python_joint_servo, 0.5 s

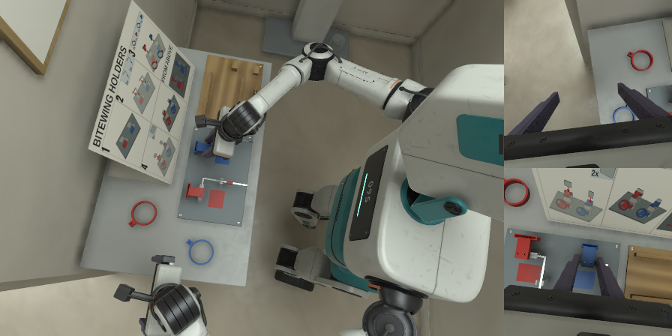R joints 69 24 -69 98 -125 93 55, 537 -69 56, 33 6 -94, 19 -98 0, 38. L joints 64 58 -47 106 -115 100 49, 524 342 134, 34 7 -94, 21 -98 0, 128. Torso joints 362. Base. Camera 406 229 960, -2 -30 -95, -94 -32 11
right.servo_j([1.200, 0.416, -1.201, 1.707, -2.178, 1.620, 0.951])
right.gripper.move(0.038)
left.servo_j([1.110, 1.004, -0.826, 1.856, -2.007, 1.743, 0.857])
left.gripper.move(0.128)
torso.move(0.362)
base.move(0.000, 0.000, 0.000)

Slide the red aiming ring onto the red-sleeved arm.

right.servo_j([1.243, 0.409, -1.174, 1.711, -2.139, 1.665, 0.951])
